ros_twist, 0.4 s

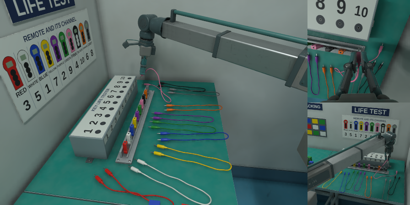R 534 789 132, -2 18 -98, 97 23 2, 10. Base. Camera -385 571 538, 83 15 -53, 16 -99 -4

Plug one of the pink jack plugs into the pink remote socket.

twist: {linear: {x: -0.173, y: -0.005, z: 0.018}, angular: {x: -1.02, y: -0.62, z: 1.05}}
gripper: {position: 0.000}
cmd_vel: {linear: {x: 0.000, y: 0.000}, angular: {z: 0.000}}
